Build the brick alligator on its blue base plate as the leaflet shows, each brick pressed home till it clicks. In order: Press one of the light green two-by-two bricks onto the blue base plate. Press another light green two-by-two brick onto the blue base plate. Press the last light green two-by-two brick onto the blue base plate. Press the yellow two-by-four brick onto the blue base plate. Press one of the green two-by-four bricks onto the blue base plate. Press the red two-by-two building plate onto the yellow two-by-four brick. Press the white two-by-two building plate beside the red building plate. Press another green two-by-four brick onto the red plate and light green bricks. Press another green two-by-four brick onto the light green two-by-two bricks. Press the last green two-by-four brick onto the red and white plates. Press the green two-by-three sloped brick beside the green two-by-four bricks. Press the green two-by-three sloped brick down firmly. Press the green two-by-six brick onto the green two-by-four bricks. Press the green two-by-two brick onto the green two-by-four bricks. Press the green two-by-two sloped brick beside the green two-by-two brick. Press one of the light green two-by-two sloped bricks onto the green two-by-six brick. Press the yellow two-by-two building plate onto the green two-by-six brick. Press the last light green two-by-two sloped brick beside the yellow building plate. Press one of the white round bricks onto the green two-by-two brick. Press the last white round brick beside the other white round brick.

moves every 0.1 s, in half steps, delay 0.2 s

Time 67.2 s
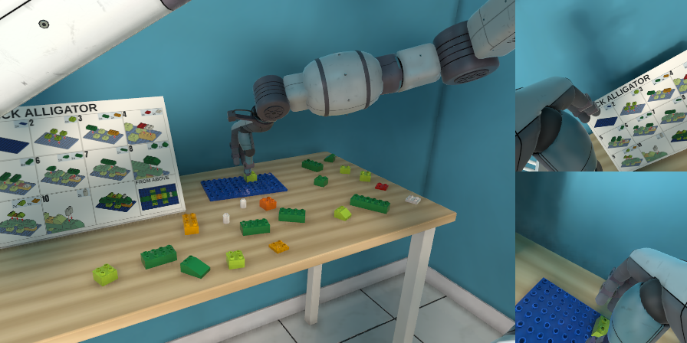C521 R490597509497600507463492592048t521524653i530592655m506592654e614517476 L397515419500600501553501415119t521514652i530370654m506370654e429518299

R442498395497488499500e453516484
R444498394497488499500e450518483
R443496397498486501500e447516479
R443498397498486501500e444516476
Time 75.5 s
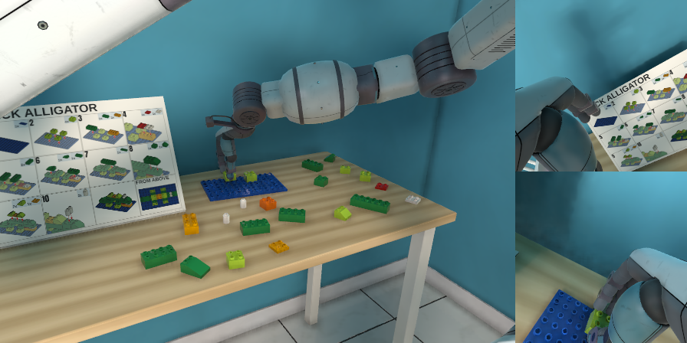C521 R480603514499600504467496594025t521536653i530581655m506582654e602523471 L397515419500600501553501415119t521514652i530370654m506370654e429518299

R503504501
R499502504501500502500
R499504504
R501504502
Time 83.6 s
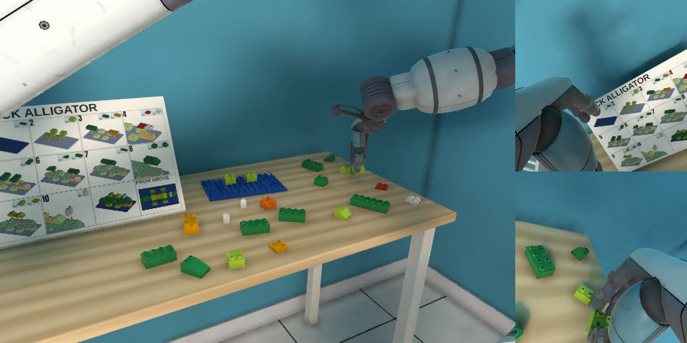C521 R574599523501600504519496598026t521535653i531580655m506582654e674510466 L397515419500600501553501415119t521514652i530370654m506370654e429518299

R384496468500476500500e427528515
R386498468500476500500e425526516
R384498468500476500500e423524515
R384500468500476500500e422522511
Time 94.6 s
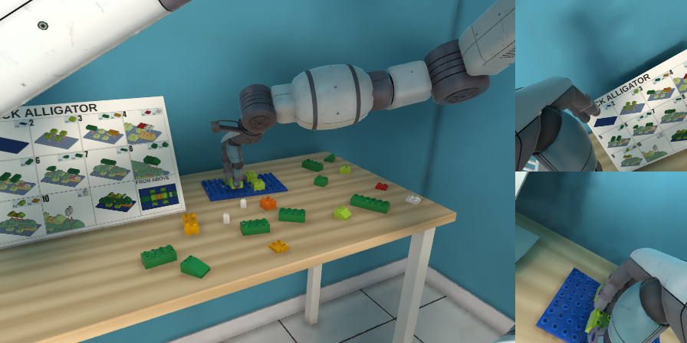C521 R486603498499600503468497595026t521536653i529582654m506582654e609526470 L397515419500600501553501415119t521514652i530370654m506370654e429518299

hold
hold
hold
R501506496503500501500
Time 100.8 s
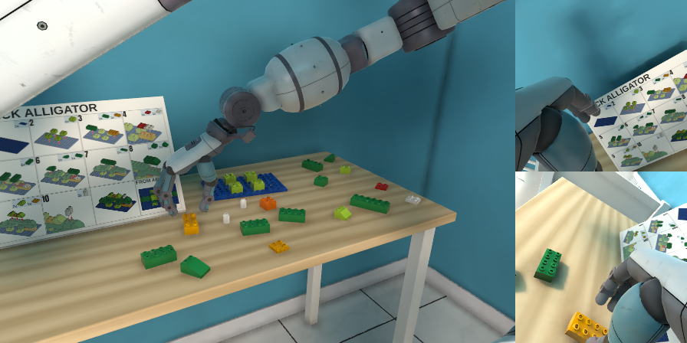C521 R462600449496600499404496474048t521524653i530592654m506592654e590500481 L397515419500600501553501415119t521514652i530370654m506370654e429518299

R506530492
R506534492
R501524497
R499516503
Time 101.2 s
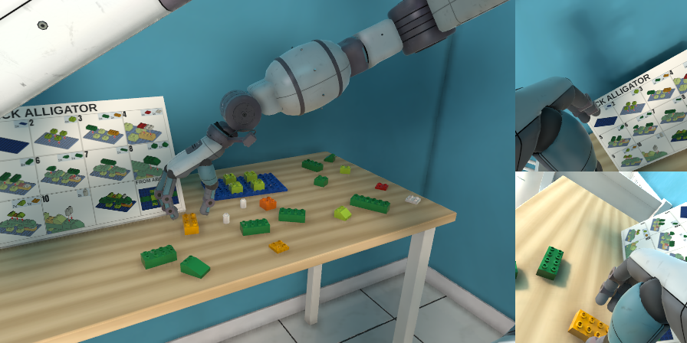C521 R463603449496600499404496474048t521524653i530592654m506592654e590502480 L397515419500600501553501415119t521514652i530370654m506370654e429518299

R500514500
hold
hold
hold
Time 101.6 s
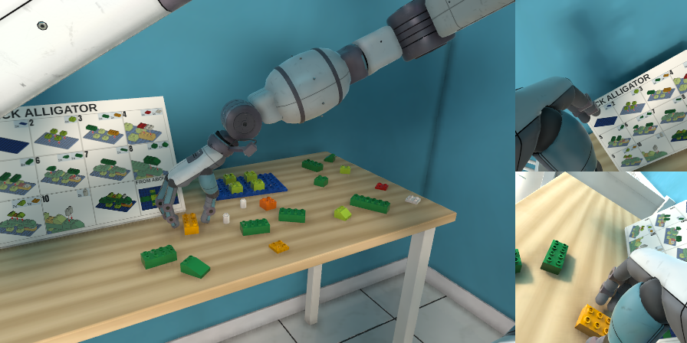C521 R463607449496600499404496474048t521524653i530592654m506592654e589504479 L397515419500600501553501415119t521514652i530370654m506370654e429518299

Rt500504500i500497500m500497500
Rt500507500i500494500m500494500
Rt500510500i500491500m500491500
Rt500510500i500490500m500490500
Rt500509500i500490500m500489500
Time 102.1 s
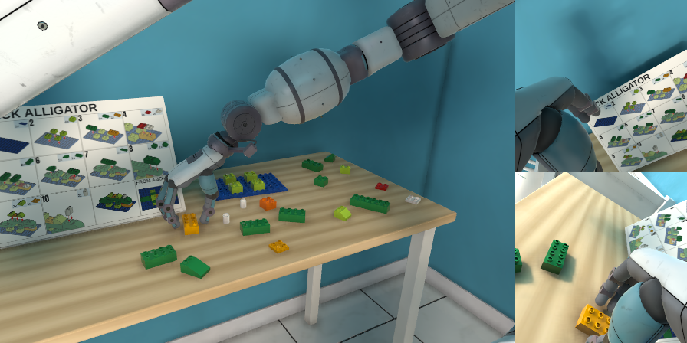C521 R463607448496600499404496474042t521527653i530589654m506589654e589504479 L397515419500600501553501415119t521514652i530370654m506370654e429518299

Rt501502500i500498500m499500500
Rt502514496i500492497m500498498
Rt503525492i499486495m500495497
R501488502500502500500t503527491i499483494m501493497
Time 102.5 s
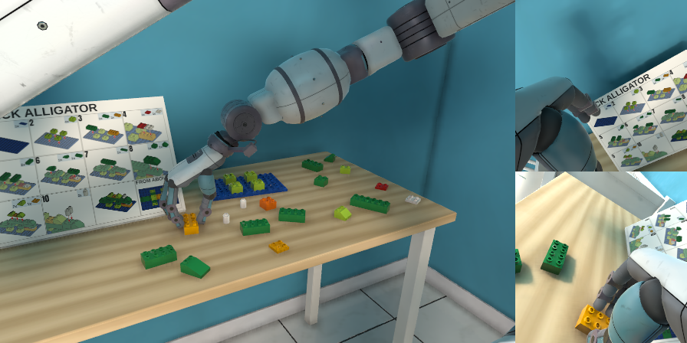C521 R463607448496600499404496474028t521533654i530581655m506581655e589504479 L397515419500600501553501415119t521514652i530370654m506370654e429518299

R501462504500504500500t503528491i499480494m500489497
R512448517500514500500t503527491
R527456537500526500500
R542474551500536500500
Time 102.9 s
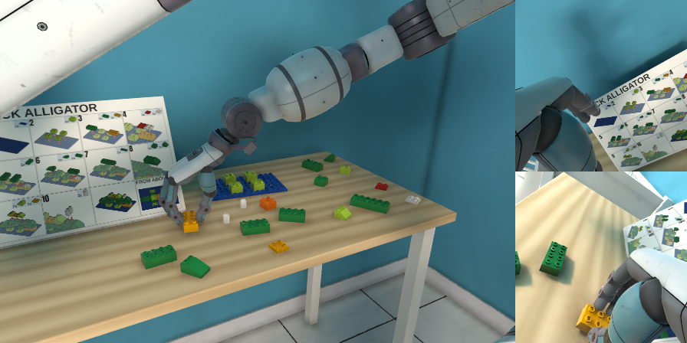C521 R463604449496600499403496475025t521536652i529581654m506582654e590503480 L397515419500600501553501415119t521514652i530370654m506370654e429518299

R545484559500540500500t501512496i500492498m501495499e571520504
R544488563500542500500t501509498i500492498e568522501
R536492551500534500500t499486506i501507504m500505504
R519498527i501507503
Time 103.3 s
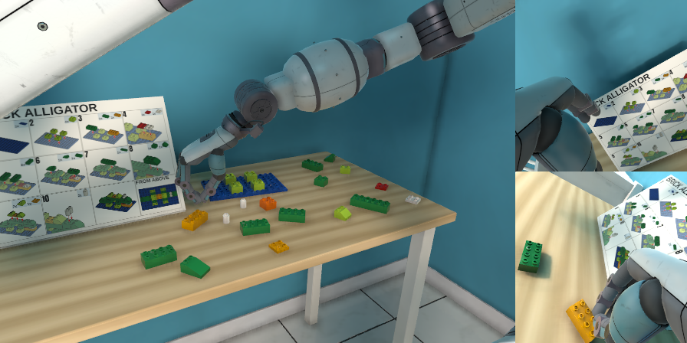C521 R470597458496600500400496498000t522554648i529568651m506571651e603504482 L397515419500600501553501415119t521514652i530370654m506370654e429518298

hold
R497500499
Rm500501500
hold
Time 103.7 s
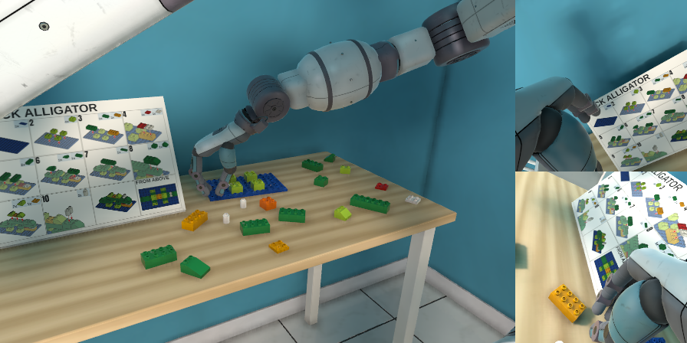C521 R475596465496600500401496513013t521542653i530575655m506575655e610507482 L397515419500600501553501415119t521514652i530370654m506370654e429518299

Ri500499500m500499500
R499482498500502500500t500497500i500503500m500502500
R496460495500504500500t500493500i500507500m500506500
R480462477500514500500t500491500i500510500m500510500
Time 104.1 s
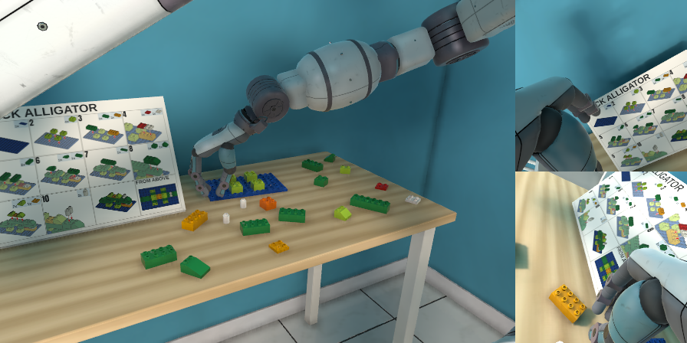C521 R475596465496600500401496513014t521541654i530575655m506576655e610507482 L397515419500600501553501415119t521514652i530370654m506370654e429518299

R459486450500526500500t500489500i500511500m500511500
R452520438500534500500t500489500i500511500m500511500e447566460
R456540449500534500500
R471546469500526500500
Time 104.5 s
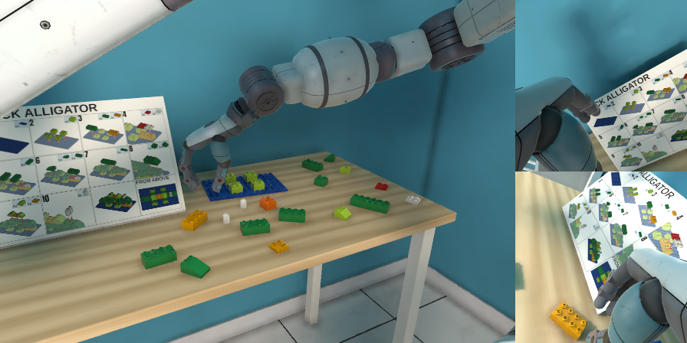C521 R469590459496600500403496525037t521529654i530587655m506587655e607510480 L397515419500600501553500415119t521514652i530370654m506370654e429518299

R486544483502516499500
R497530497503508501500
R499516498
R500506500
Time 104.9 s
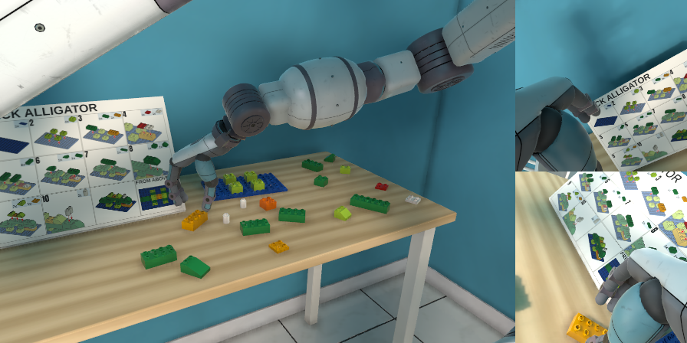C521 R464599453497600501409497541048t521524654i530592655m506592655e600521473 L397515419500600501553501415119t521514652i530370654m506370654e429518299

hold
hold
hold
R500514500
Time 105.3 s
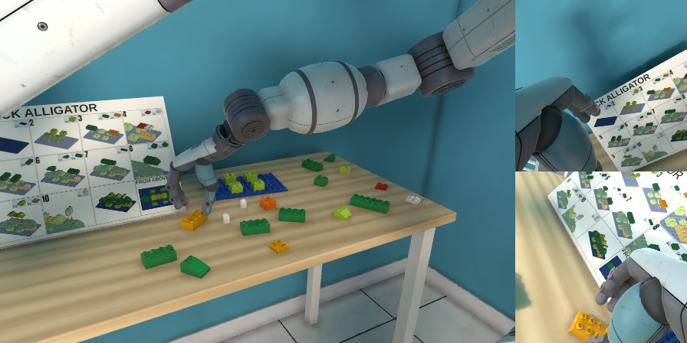C521 R464600453496600502409496541048t521524654i530592655m506592655e600523471 L397515419500600501553501415119t521514652i530370654m506370654e429518299

R499528503
R498534501
R499524503e494504496
R500516500
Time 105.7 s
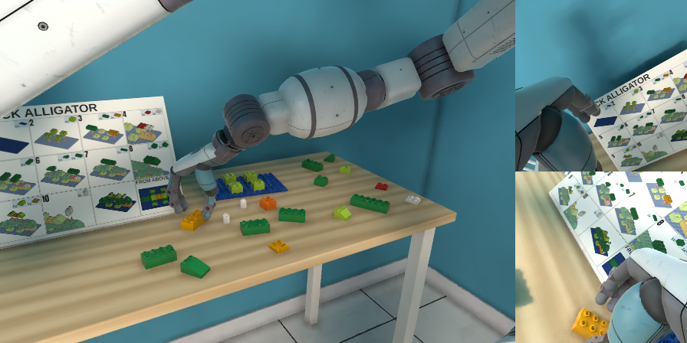C521 R464604453496600501409496541048t521524654i530593655m506592655e599524470 L397515419500600501553501415119t521514652i530370654m506370654e429518299

R501510502
R502508499
R500502500
hold
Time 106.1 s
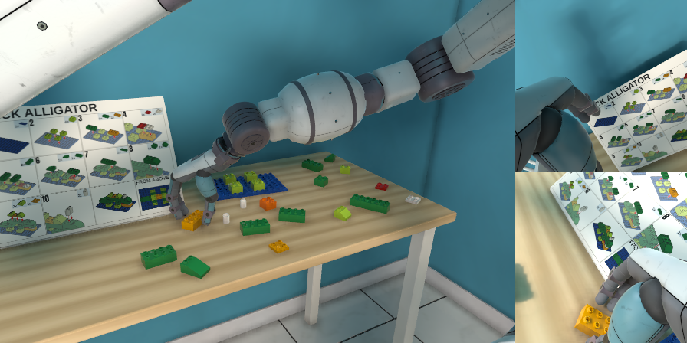C521 R464607453496600501409496541048t521524654i530593655m506592655e599525469 L397515419500600501553501415119t521514652i530370654m506370654e429518299

hold
Rt500504500i500497500m500498500
Rt500507500i500494500m500494500
Rt500510500i500491500m500491500
Rt500511500i500490500m500489500
Rt500510500m500489500
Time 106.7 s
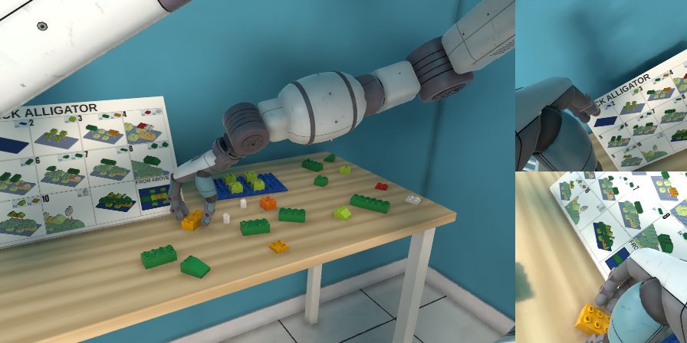C521 R464607453496600502409496541042t521527654i530590655m506590655e599525469 L397515419500600501553501415119t521514652i530370654m506370654e429518299

Rt500500499i500498500m500499500
Rt501510497i499493498m500497498
Rt502522493i499486495m500494496
R500496500t503530490i499481494m500490496
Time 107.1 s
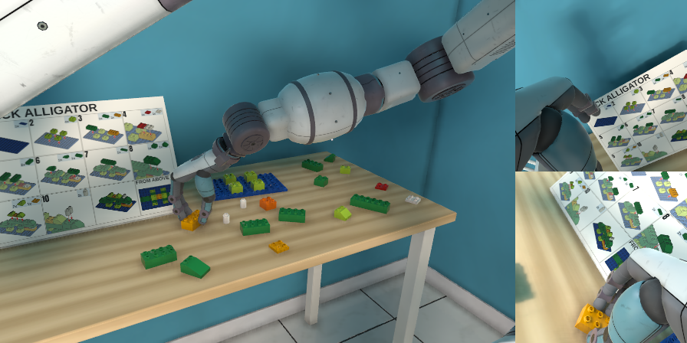C521 R464607453496600502409496541028t521533654i530582655m506582656e599525469 L397515419500600501553501415119t521514652i530370654m506370654e429518299

R501476502
R504454507500504500500t503530490i500480494m501490497
R524448534499514498500m501490496
R547458560499526498500e544482519
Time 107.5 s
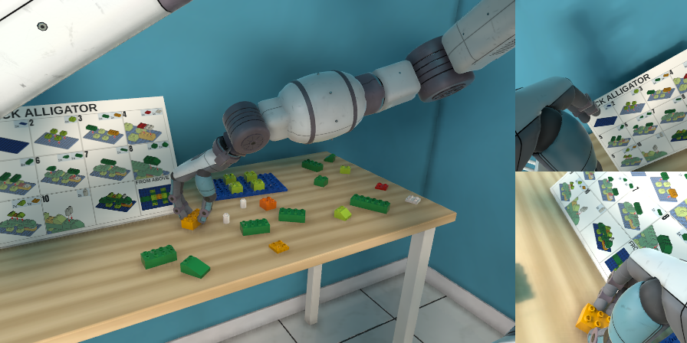C521 R464606453496600501409496541026t521535653i529581655m506581654e599524470 L397515419500600501553501415119t521514652i530370654m506370654e429518299

R562472581500532500500e557486519
R567482588500532500500e559490514
R567490590500532500500e558494510
R565492590500534500500e553492508
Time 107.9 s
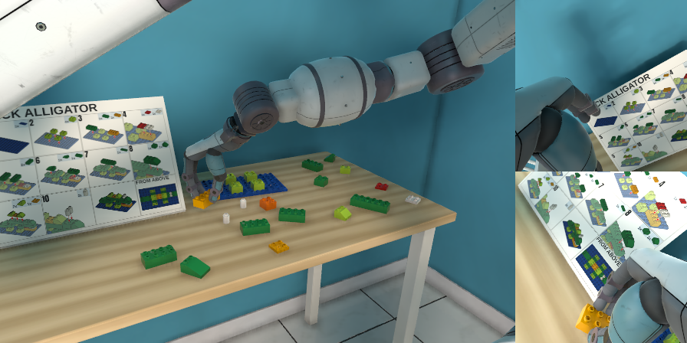C521 R472597464496600502416496555026t521535653i530581655m506581654e607521473 L397515419500600501553501415119t521514652i530370654m506370654e429518298

R565494588500534500500e548494505
R565496588501534497500e546494504
R567498588501534497500e543494503
R567502588500532500500e540492501
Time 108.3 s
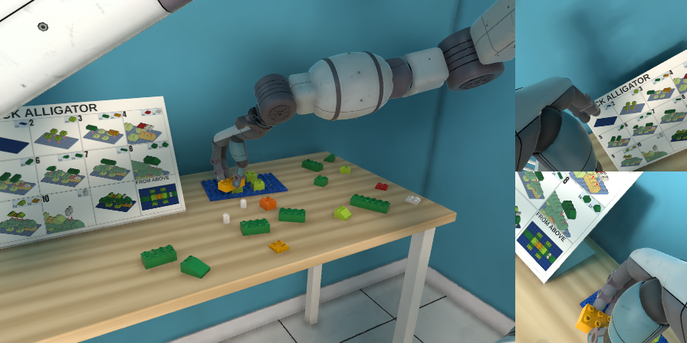C521 R486595483497600502431496573026t521535653i530581655m506581654e619520475 L397515419500600501553501415119t521514652i530370654m506370654e429518299

R567502590500532500500e539492502
R567506588502532499500e532494502
R558510576502530499500e525498500
R546512565502524499500
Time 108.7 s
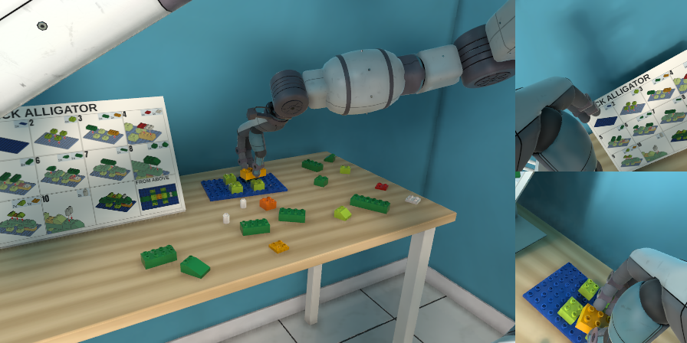C521 R498595499497600503448496585026t521535653i530581655m506581654e628518476 L397515419500600501553501415119t521514652i530370654m506370654e429518299

R529518543500516500500
R515526520499510498500
R506522504
R500510500
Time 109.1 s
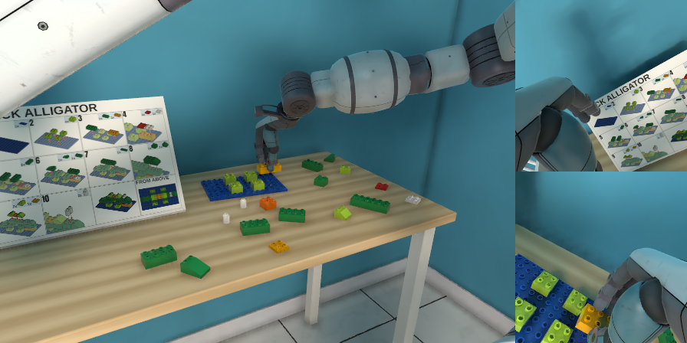C521 R509597514498600503466496594026t521535653i530581655m506581654e632518476 L397515419500600501553501415119t521514652i530370654m506370654e429518299

hold
R500500500
hold
hold
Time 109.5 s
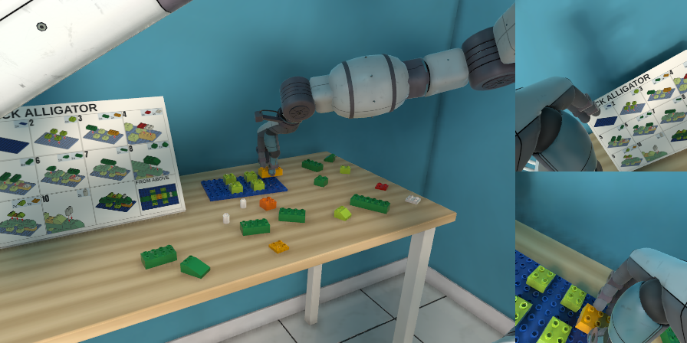C521 R510600515499600503468497595026t521535653i530581655m506581654e631519475 L397515419500600501553501415119t521514652i530370654m506370654e429518299

R500502500503500503500
R499504498504498505500
R501512497504498505500
R500514500
R501518497
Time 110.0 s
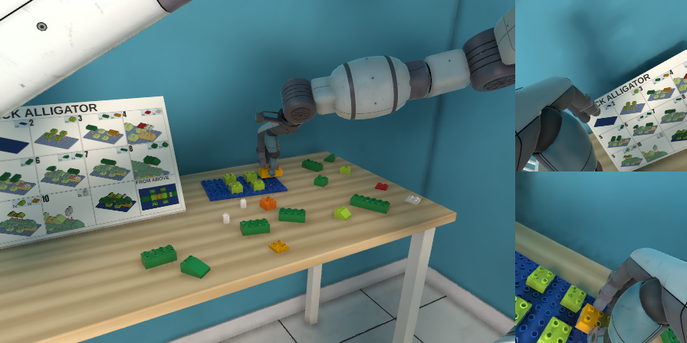C521 R510601515497600505468495594026t521535653i530581655m506581654e632520474 L397515419500600501553501415119t521514652i530370654m506370654e429518299

R501516496
R499512498
R498506501
R496502501
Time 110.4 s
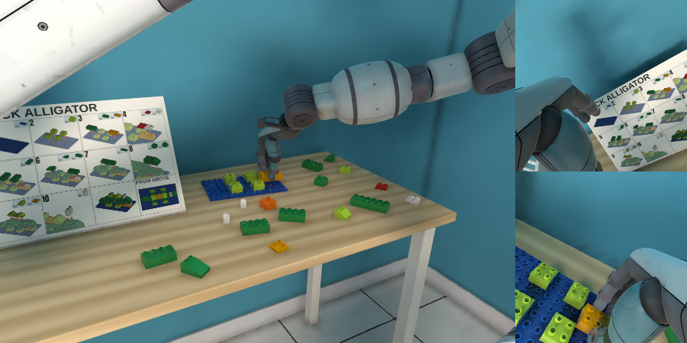C521 R510604515496600506467493594026t521535653i530581655m506581654e632522473 L397515419500600501553501415119t521514652i530370654m506370654e429518299

R496502501
hold
R499504503
R500510500
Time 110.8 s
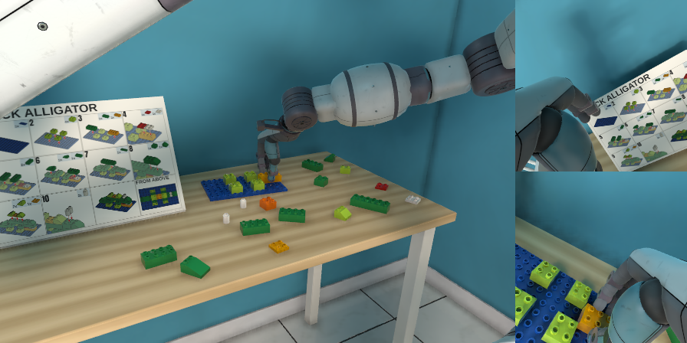C521 R510605515496600506467493594026t521535653i530581655m506581654e632522473 L397515419500600501553501415119t521514652i530370654m506370654e429518299

R502516499e496502499
R502528499e493504498
R502536499
R502534499
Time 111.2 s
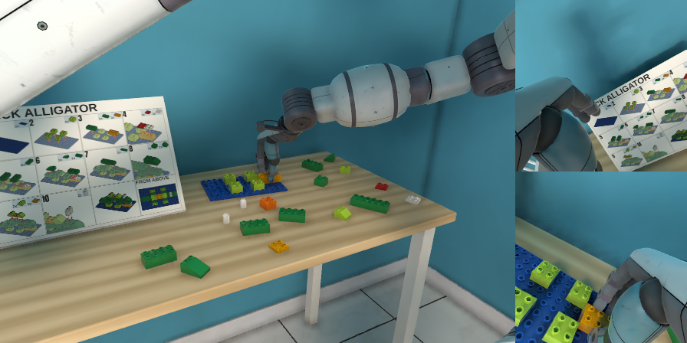C521 R509605515496600506467493594025t521535653i530581655m506581654e631522473 L397515419500600501553501415119t521514652i530370654m506370654e429518299

R502532499
hold
hold
R502516499t503522493i500485495m500492497
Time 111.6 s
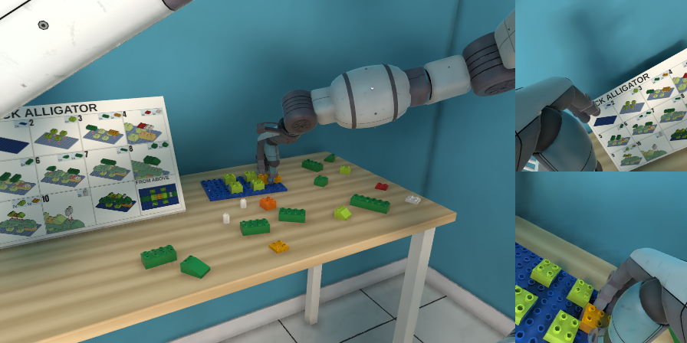C521 R509606515496600506467493594025t521536653i530581655m506582654e631522473 L397515418500600501553501415119t521514652i530370654m506370654e430518298

R500504500500500500500t501508498i500495498m500497499
R500500500t500499500i500499500m500499500
Rt500499500i500500501m501500500
R500500500t500499500m500501500
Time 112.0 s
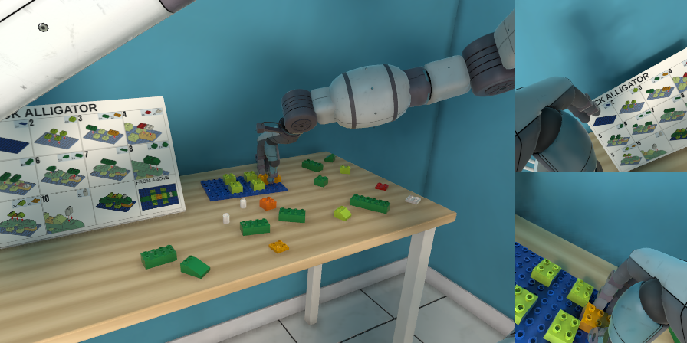C521 R509606515496600506467493594026t521536653i530582654m506582654e631522473 L397516419500600501553500415119t521514652i530370654m506370654e429518298

R500500500i500501500
R500498500t500498500i500502499m500503500
R500492500t500493500i500507499m500506500
R501472496t501490500i500509499m500509500
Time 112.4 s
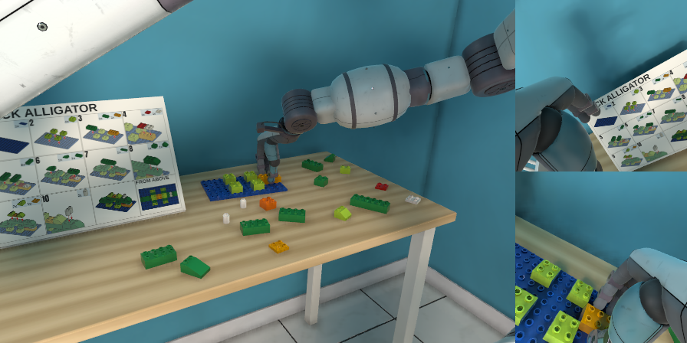C521 R509606515496600506467493594030t521533653i530583656m506584654e631522473 L397515419500600501553501415119t521514652i530370654m506370654e429518299

R499454485t501493500m500506500
R493456452500502500500i500503500e502490506
R487470416499502498500e494504500
R484486392499502496500e487518492
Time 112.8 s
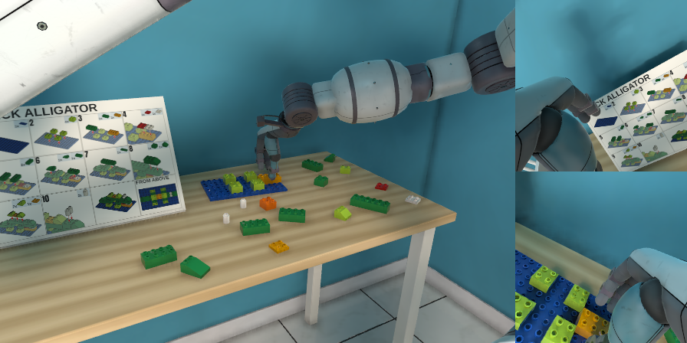C521 R509600514495600506467493594047t521524653i530592654m506592654e633521474 L397515419500600501553501415119t521514652i530370654m506370654e429518299

R482492386497504497500e480526485
R482494386e474528483
R482498386e470530480
R484504385499502496500e465534478
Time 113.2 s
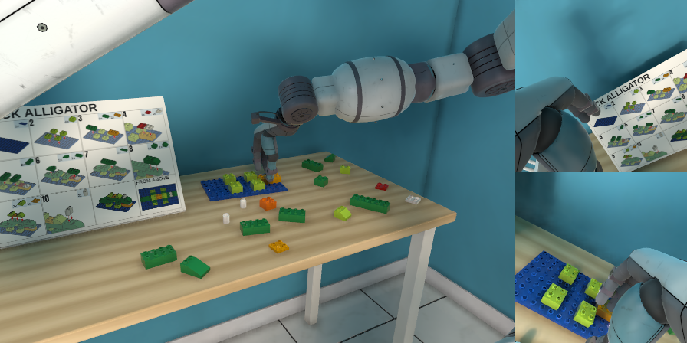C521 R506595495496600506469493595048t521524653i530593654m506592654e631523472 L397515419500600501553501415119t521514652i530370654m506370654e429518299

R482502386499504496500e460536475
R482504388497504497500e457536472
R482508388e457538470
R484510400499502498500e457536470
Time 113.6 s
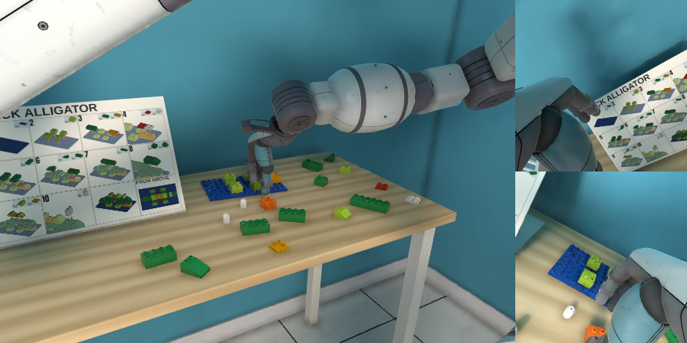C521 R503595472497600505471494596048t521524653i530593654m506592654e625530468 L397515419500600501553501415119t521514652i530370654m506370654e429518299

R485514416499502498500e461532471
R490522444
R494526470
R501522489
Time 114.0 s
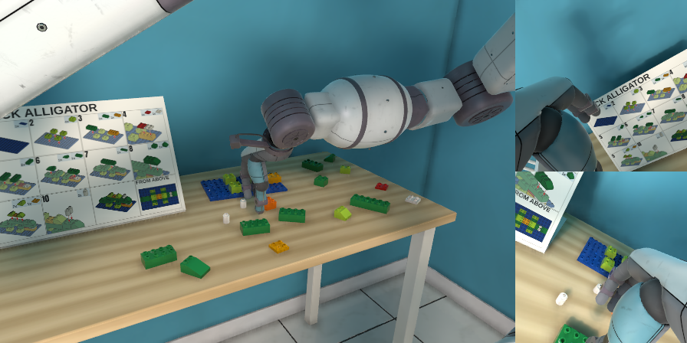C521 R500596451498600505473495596048t521524653i530593654m506592654e617537462 L397515419500600501553501415119t521514652i530370654m506370654e429518299

R501510496
hold
hold
hold
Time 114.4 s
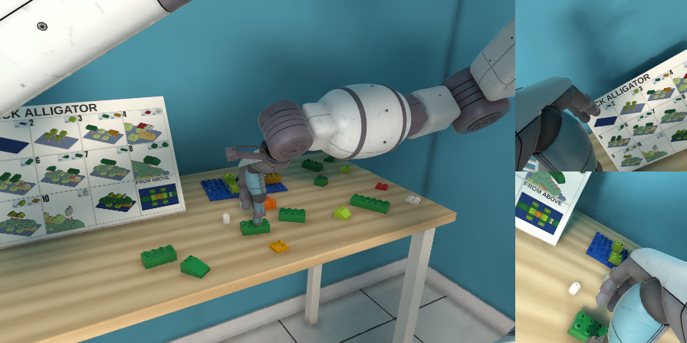C521 R499600447499600504473495596048t521524653i530593654m506592654e615540459 L397515419500600501553501415119t521514652i530370654m506370654e429518299

R498514501499502498500
R498528501499504498500
R498532501
R498524501
R500518500e500500500
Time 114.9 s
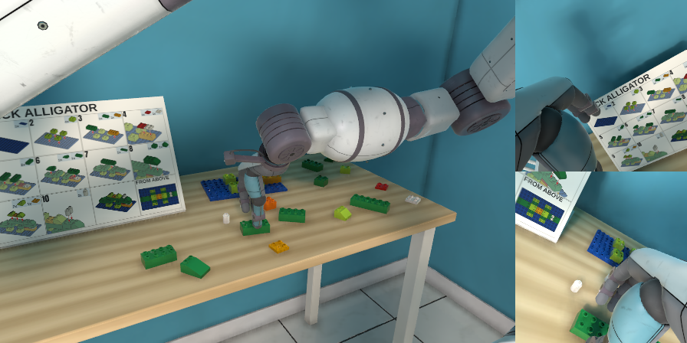C521 R499603447500600504474496597048t521524653i530593654m506592654e614541458 L397515419500600501553501415119t521514652i530370654m506370654e429518299

R501514497
hold
hold
R500500500
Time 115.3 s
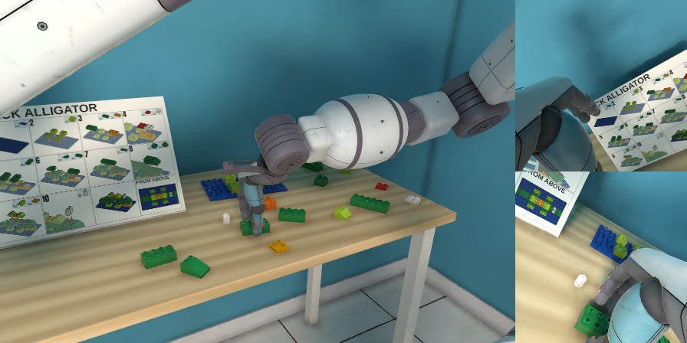C521 R499607447500600504475496597048t521524653i530593654m506592654e614541457 L397515419500600501553501415119t521514652i530370654m506370654e429518299

hold
Rt500502500i500499500m500499500
Rt500505500i500495500m500495500
Rt500508500i500492500m500492500
Rt500510500i500490500m500490500
Rt500510500i500490500m500489500
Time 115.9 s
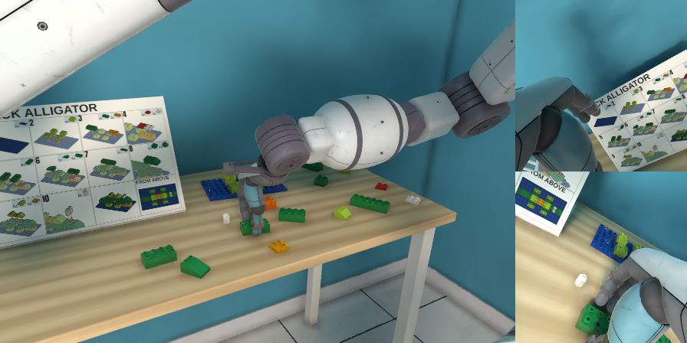C521 R499607447499600504475496597042t521527653i530589654m506589654e614541457 L397515419500600501553501415119t521514652i530370654m506370654e429518299

Rt500508500i500495500m500495500
Rt500502499i500498499m500499499
Rt501514496i500491497m500496498
Rt502525492i499484495m500492497
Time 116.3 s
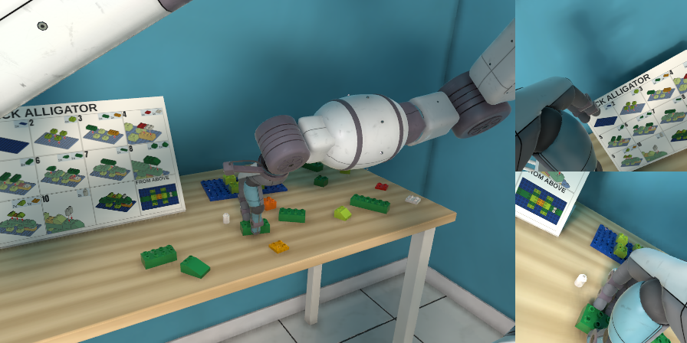C521 R499607447499600504475496597028t521533654i530582655m506582655e614541457 L397515419500600501553501415119t521514652i530370654m506370654e429518299

Rt503528490i499482494m500491496
R500496500t503528491i499480494m500489496
R500476500i500480494
R496454506
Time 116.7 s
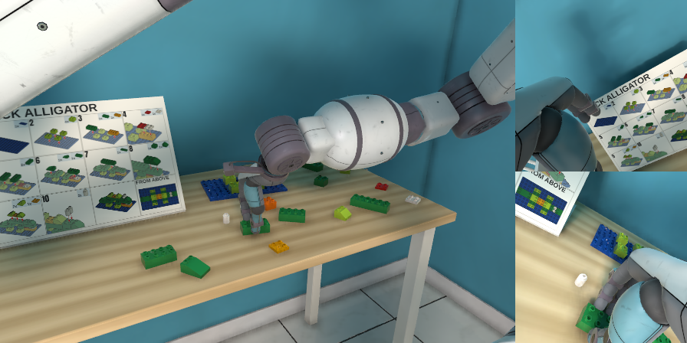C521 R499607447500600504475496597026t521535652i529581654m506581654e614541457 L397515419500600501553501415119t521514652i530370654m506370654e429518299

R483448533500498500500e493476523
R470456562e485466532
R458466585500496500500e481464532
R453478593e478466528
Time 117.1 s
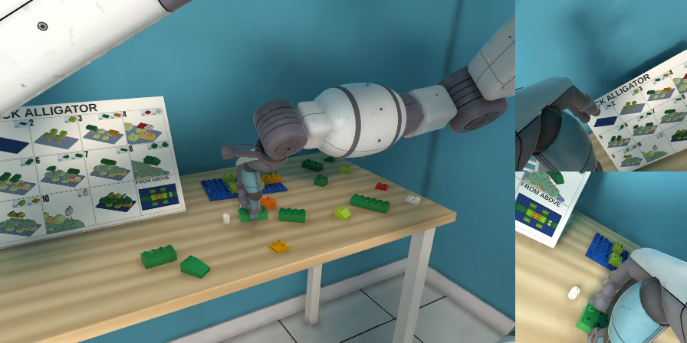C521 R497599451499600504474496596026t521535653i530581654m506581654e614539460 L397515419500600501553501415119t521514652i530370654m506370654e429518299

R451486596500496500500e476468525
R451490596501496502500e475470521
R451492596501496502500e472474518
R453494595501496502500e470476516
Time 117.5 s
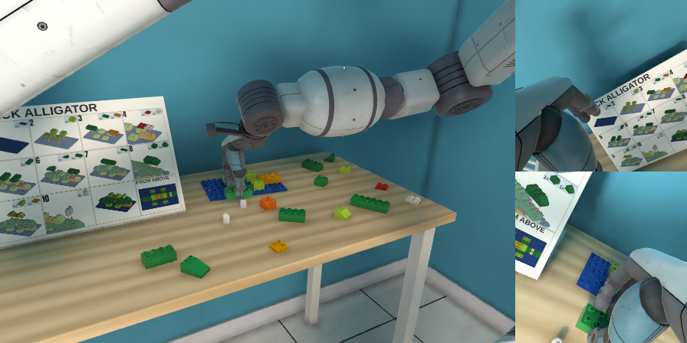C521 R487595470500600504471496596026t521535653i530581654m506581654e609532466 L397515419500600501553501415119t521514652i530370654m506370654e429518299

R453500595e466476513
R453504595501496502500e463478510
R458506583e464482505
R467514567501498502500e469488502
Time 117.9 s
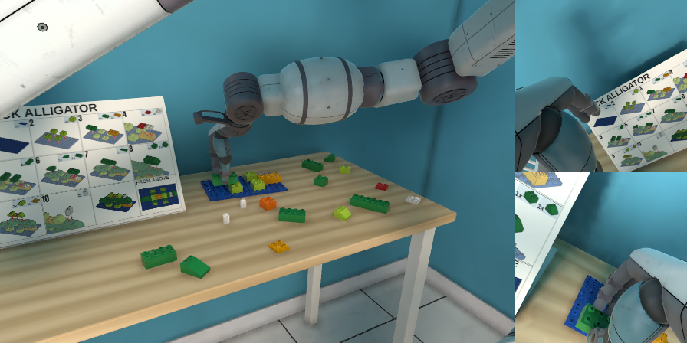C521 R477594489500600503469497595026t521535653i530581654m506581654e602527469 L397515419500600501553501415119t521514652i530370654m506370654e429518299

R480520540
R490524520
R497522505
R501512502
